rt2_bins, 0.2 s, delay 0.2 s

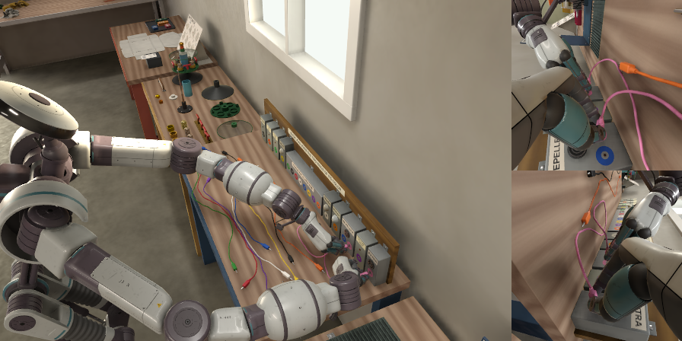R 950 -452 50, 78 7 -62, -8 100 2, 0, tips 22 46 153, 24 73 156, 9 55 80. L 949 -315 53, 78 -8 -61, 8 100 -3, 0, tips 22 -46 153, 24 -74 156, 9 -55 79. Base. Camera 375 -1187 1194, 24 76 -61, 93 -35 -7

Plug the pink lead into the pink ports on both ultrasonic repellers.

0 133 129 127 128 128 128 255 128 129 126 128 126 126 128 128 128 134 130 126 128 128 128 255 129 123 125 129 133 125 128 128 128 128 128 128
